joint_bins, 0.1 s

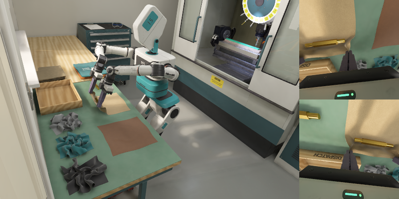R joints 100 26 -92 97 -102 86 -103, 547 -91 74, 37 -3 -93, 10 99 0, 2. L joints 117 27 -116 95 94 -64 60, 570 114 73, 38 -4 -93, 11 99 0, 2. Torso joints 228. Base. Camera 1026 1214 837, -54 -67 -51, -81 59 8

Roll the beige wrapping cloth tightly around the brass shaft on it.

129 131 127 142 120 128 139 0 132 132 127 140 119 130 139 1 128 128 128 128
